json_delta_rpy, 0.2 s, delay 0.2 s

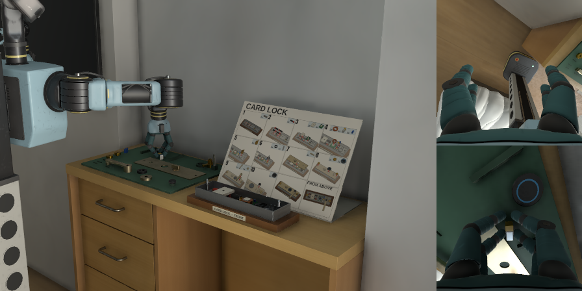R 526 -154 29, 4 5 -100, 81 -59 0, 7, tips 19 -12 131, 19 11 131, -19 14 131, -19 -13 131. L 299 302 256, 0 0 -100, 39 -92 0, 112, tips 19 66 131, 19 -66 131, -19 -66 131, -19 66 131. Base. Camera -998 -1408 613, 81 52 -27, 54 -84 0

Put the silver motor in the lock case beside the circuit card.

{"right": {"grip": 0.00}}
